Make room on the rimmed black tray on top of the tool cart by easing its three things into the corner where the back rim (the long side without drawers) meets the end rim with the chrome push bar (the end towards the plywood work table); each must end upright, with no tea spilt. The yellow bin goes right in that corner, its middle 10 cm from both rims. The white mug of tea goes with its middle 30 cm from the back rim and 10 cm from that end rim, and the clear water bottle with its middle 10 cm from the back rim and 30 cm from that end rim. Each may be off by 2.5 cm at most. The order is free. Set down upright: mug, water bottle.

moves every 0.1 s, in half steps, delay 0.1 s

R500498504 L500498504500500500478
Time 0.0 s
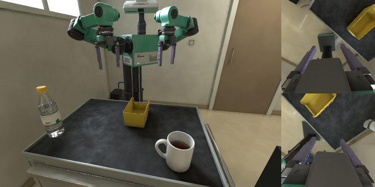C524 R461537415500600500417500445080e407492465 L535538433500600500416500445080e582489490

L496506496498504498500
L489516483494510496500
L475534462485522493500
L459554437477536490500
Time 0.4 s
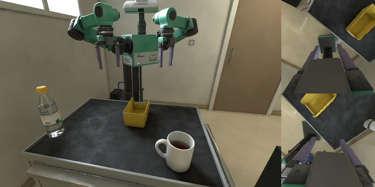C524 R461537415500600500417500445080e407492465 L533541430502600497414500450058e581489489

L446566420471544490500
L440572412469548490500
L440574410466550494500e462536469
L438572410464552497500
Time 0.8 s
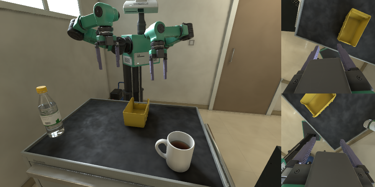C524 R461538415500600500417500445080e407491465 L520558409504596473401500485058e570498479

L440566418466548500500
L447558428468542502500
L460544447476532504500
L472528466484522503500
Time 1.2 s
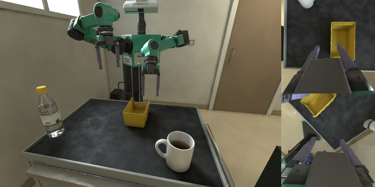C524 R461537415500600500417500445080e407491465 L509571394493589455401500515058e564508475

L485512483490512503500
L496502496494504500500
hold
hold
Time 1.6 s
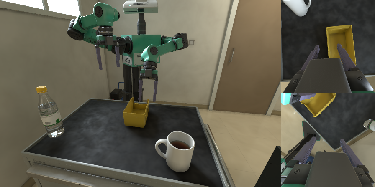C524 R461537415500600500417500445080e407491465 L507573391490587451402500521058e563510475

hold
hold
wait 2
L500496506
hold
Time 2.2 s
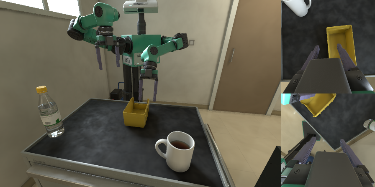C524 R461537415500600500417500445080e407491465 L507572391490587451402500521058e564509475

L502498504
hold
L500502502
L498510500
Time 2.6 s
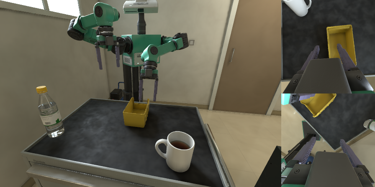C524 R461537415500600500417500445080e407491465 L507573391490587451402500520058e564510475

L498522496
L499538492e481518493
L497550488e479526493
L499546488e480530495
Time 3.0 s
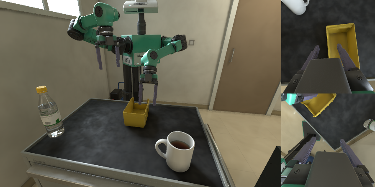C524 R461537415500600500417500445080e407492465 L506581389490587451402500521058e561514474

L499536492e484526497
L500524496e488516499
L500514500e492506501
hold
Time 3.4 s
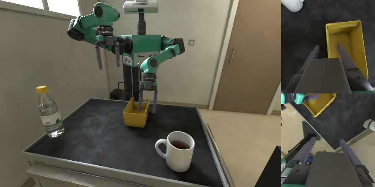C524 R461537415500600500417500445080e407492465 L506587387490587451402500521058e558517473

hold
L500498504500500502460
L500498502500500502460
L500498502500500500460
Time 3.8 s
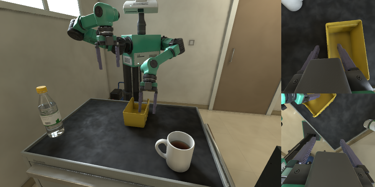C524 R461537415500600500417500445080e407492465 L506587387489587451402499521056e558517473

L500498504500502500460
L500498504500500500475
hold
hold
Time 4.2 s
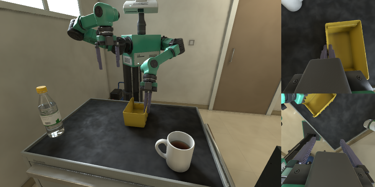C524 R461537415500600500417500445080e407492465 L506587387489587451402499521003e558517473

L502494504
L502484504
L500472502
L500466502
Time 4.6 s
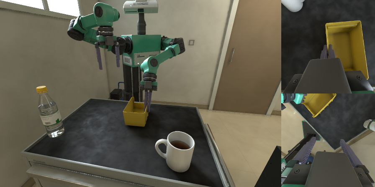C524 R461538415500600500417500445080e407492465 L506585387489587452402500521003e558517473

L500472504
L500484506
hold
hold
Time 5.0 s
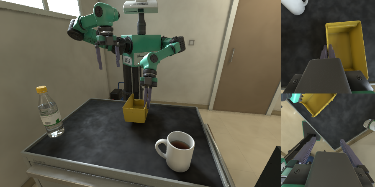C524 R461537415500600500417500445080e407492465 L506581387489587451402500521003e559514473

L502498502
L510498503
L522498504498500500500
L544496505
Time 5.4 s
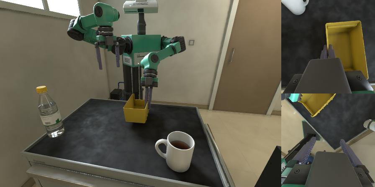C524 R461538415500600500417500445080e407492465 L507581387489587451402500521003e560514474

L565496505
L586498504e553494518
L600498503e558490524
L607498504e558492528
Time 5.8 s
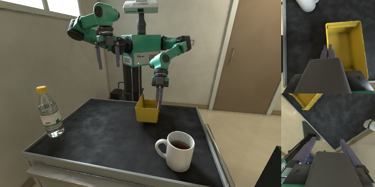C524 R461537415500600500417500445080e407492465 L523581387490586451402500521003e570514476

L607498506
L603496505
L599496505
L586500504500500500500
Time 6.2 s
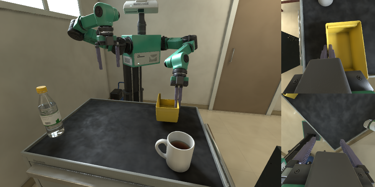C524 R461537415500600500417500445080e407492465 L546581388489586451402500521003e582513483

L571506505
L542518503e509504507
L518528503
L504524504
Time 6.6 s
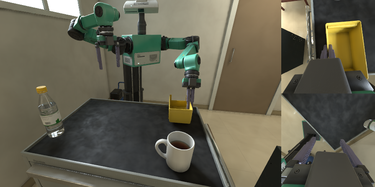C524 R461537415500600500417500445080e407492465 L559584388489586451402500521003e587514487

L500516504
hold
L500504504
hold
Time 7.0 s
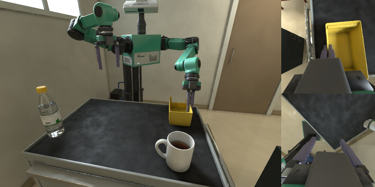C524 R461537415500600500417500445080e407491465 L559587388488587451402499521003e587516487

hold
L500498502500500500500
hold
hold
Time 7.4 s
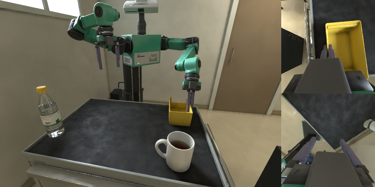C524 R461537415500600500417500445080e407492465 L558587388488587451402498521003e587516487

hold
L500498504500500500500
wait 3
R502500502 L500496504500500500540
R509504491496498498500 L500498502500500500540
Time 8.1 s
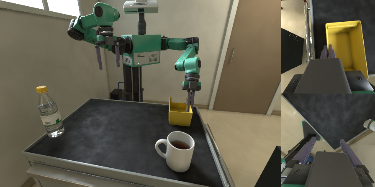C524 R461538415500600500417500445080e407492465 L558587388488587452402498521003e587516487

R520510475492496495500 L500498502500500500540
R537522451487494491500 L500498504500500500535
R551530432481492487500
R560536420477492484500 L504488504498500494500
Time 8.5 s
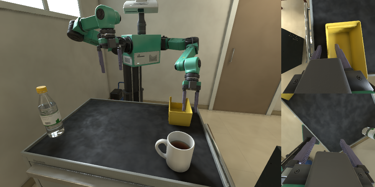C524 R467541407505600493419500442080e408493461 L558587388488587452402498521043e587516487

R566536413477492482500 L505474508497500492500
R566536413477490482500 L503446518
R566536415475490482500 L504422522
R566536415475490482500 L504406522
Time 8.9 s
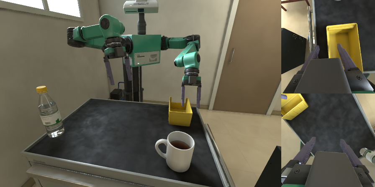C524 R480550388518596479423501436080e411502449 L559579390491586450402502521058e589512488

R566534413475490480500 L503402520e509452519
R568534413477490480500 L503416520e505456516
R566536413477490480500 L503438520
R566536413477492480500 L503474516
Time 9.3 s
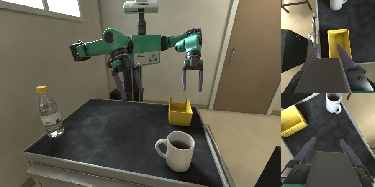C524 R494558369534588466428501430080e418520438 L560560394491586450402502521058e592503493

R568534413477492480500 L503502510
R568532415476490478500 L503512508
R566532417478490477500
R557528426481492481500
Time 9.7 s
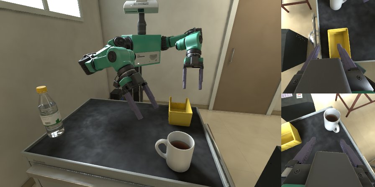C524 R509566350549576457434501425080e430536432 L560560395491587451402501521058e593502495

R548522438483494483500
R535514457487496487500
R522508474491498493500
R509500489
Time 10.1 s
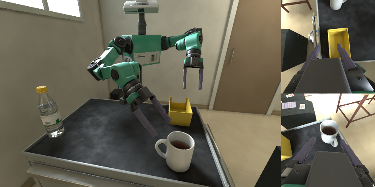C524 R518571337559565453437501422080e443543428 L560560395491587451402501521058e593502495

R502498500
hold
hold
hold
hold
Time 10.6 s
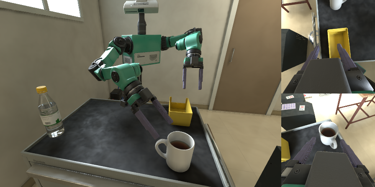C524 R519571336559565452437500422080e443543428 L560560395491587451402501521058e593502495

R500494506
R500494506
hold
hold
R508506497
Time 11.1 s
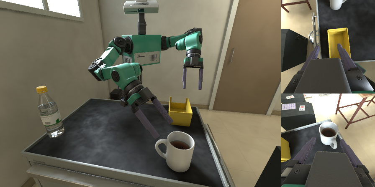C524 R519571337559565452437500422080e443543428 L560560395491587451402501521058e593502495

R515516491
R525530484
R533538478498498500500
R532538476
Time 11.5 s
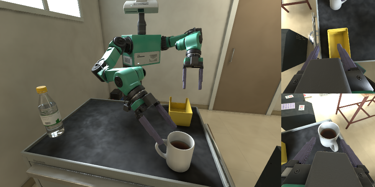C524 R522576334560565452437500422080e448544427 L560560395491587451402501521058e593502495

R529534480
R525528484
R521524488
R515518491
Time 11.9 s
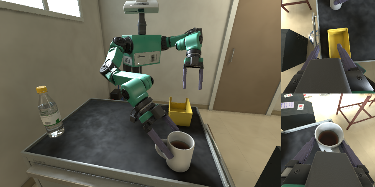C524 R529584328560564452438500422080e461544425 L560560395491587451402501521058e593502495

R512514493
R510508497
R506504500
hold
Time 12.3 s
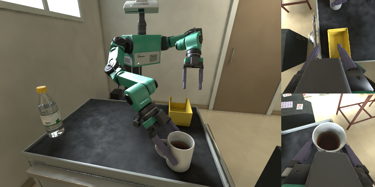C524 R531587326560564452438500422080e466542424 L560560395491587451402501521058e593502495

hold
hold
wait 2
R498496506
hold
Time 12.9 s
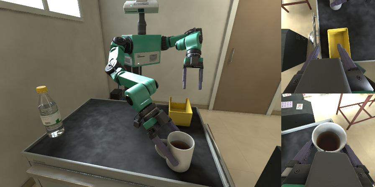C524 R531587326560564452438500422080e466542424 L560560395491587451402501521058e593502495

hold
hold
R498496504500500498460
R500496504500500498460
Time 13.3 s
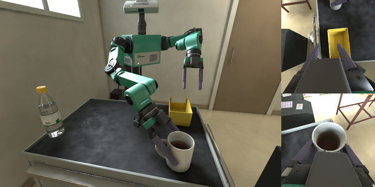C524 R531587326560564452438500422080e466543424 L560560395491587451402501521058e593502495

R500498506500500500460
R500498506500500500490
R500492506500500500490
R500482506500500500490
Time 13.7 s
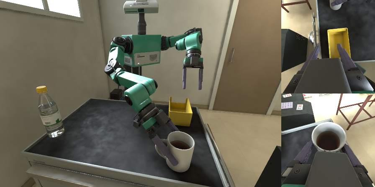C524 R531587326560564452438500422076e466543424 L560560395491587451402501521058e593502495

R500468504
R500460504
R499462508
hold
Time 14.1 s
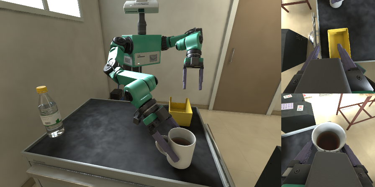C524 R531581326560564452438500422076e464542424 L560560395491587451402501521058e593502495

hold
hold
R502494504
hold
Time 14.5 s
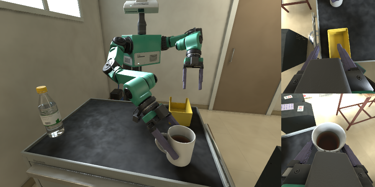C524 R531581326560564452438500422076e464542424 L560560395491587451402501521058e593502495

hold
hold
hold
R499492508
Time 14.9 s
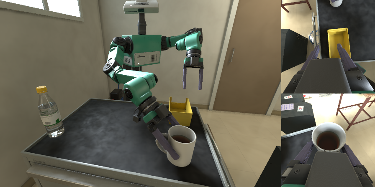C524 R531581326560564452438500422076e464542424 L560560395491587451402501521058e593502495

hold
hold
hold
R505494514498496500500
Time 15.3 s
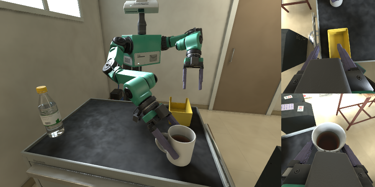C524 R531581326560564452438500422076e463542424 L560560395491587451402501521058e593502495

R510494521498492502500
R517494535500488502500
R525494548500482500500
R534494560500478498500
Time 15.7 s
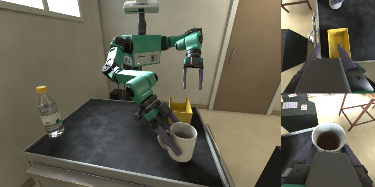C524 R535581332564564458445500416076e461543425 L560560395491587451402501521058e593502495

R537494566500476498500
R532502558500478500500e496502502
R525510544500482500500e502500500
R514518527500490500500
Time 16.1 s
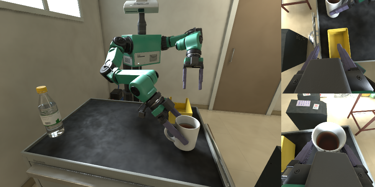C524 R541582343569564468458500409076e459545426 L560560395491587451402501521058e593502495

R503522512
R498516504
R498508506
hold
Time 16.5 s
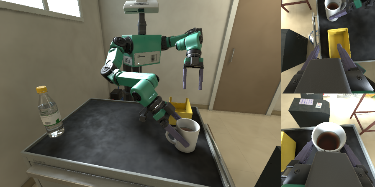C524 R542587344570564470460500408076e460546426 L560560395491587451402501521058e593502495

R500496506
hold
R500496504
hold
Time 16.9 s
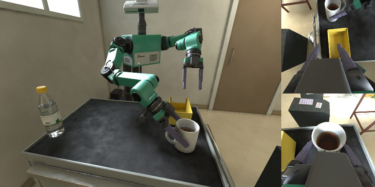C524 R542587344570564470460500408076e460546426 L560560395491587451402501521058e593502495

hold
R500498504498500500510
hold
R492492507
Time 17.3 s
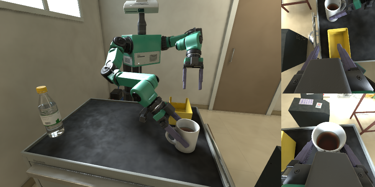C524 R542587344570564469460500408076e460546426 L560560395491587451402501521058e593502495

R483480511
R463458521
R440434530
R418420532502506502500
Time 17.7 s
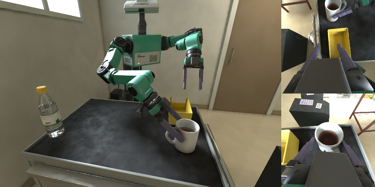C524 R535578348570564469460499408080e449545428 L560560395490587451402501521058e593502495

R402420527504518506500 L498496504
R389426522507530510500
R383434516509538513500
R381442514511544515500
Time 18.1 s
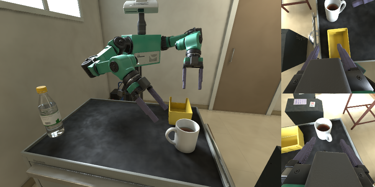C524 R515564352561568460445500416080e433539431 L560560395491587451402501521058e593502495

R377446513513548513500e432416529
R371450513515548513500
R367452517515550513500
R367456519517550511500
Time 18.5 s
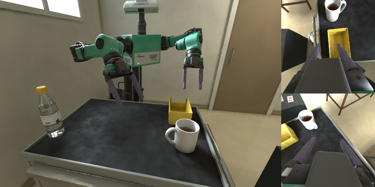C524 R488553354538578450420500440080e418521438 L560560395491587451402501521058e593502494

R365458522519550509500
R365458522519552509500
R365460522519552507500
R365464522520552505500
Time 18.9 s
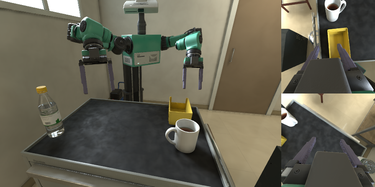C524 R460545358513586450404500474080e412497450 L560560395491586451402501521058e593502495

R363468522522554502500
R363474524522554500500
R363478526520554501500
R372482527518550499500
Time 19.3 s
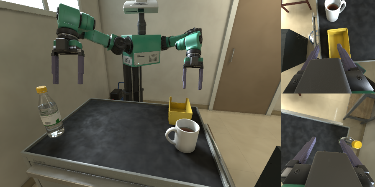C524 R431539362496592462401501512080e411491456 L560560395491587451402501521058e593502494

R387488524518546497500
R413492520514536497500
R443496514508524499500
R469498510504514500500
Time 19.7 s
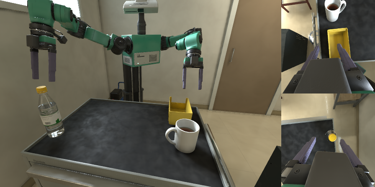C524 R410537366489596475409500541080e412490455 L560560395491587451402501521058e593502495

R488498507502506500500
hold
hold
R498498504
R498508502500500500478
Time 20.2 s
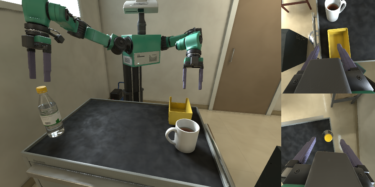C524 R407537366488597477410500544080e412490454 L560560395491587451402501521058e593502495

R498524500500502500500
R496538498
R496548494
R498546496
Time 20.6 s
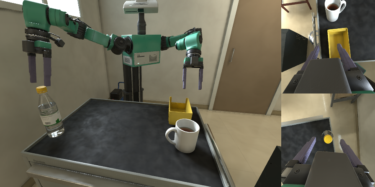C524 R406543365488597477411500545080e412492454 L560560395491587451402501521058e593502494

R498534500
R498516502
hold
hold
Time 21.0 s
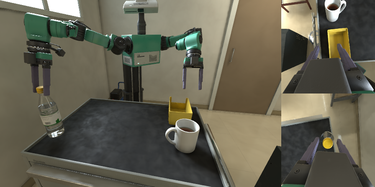C524 R406550364488597477411500545058e411493453 L560560395491587451402501521058e593502495

hold
hold
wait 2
R502500502
hold
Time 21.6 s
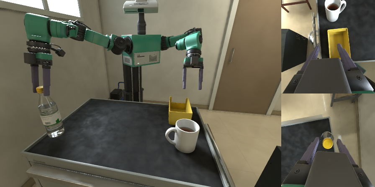C524 R406550364488597477411500545058e411493453 L560560395491587451402501521058e593502494

R502498502
hold
hold
R500498504500500500469
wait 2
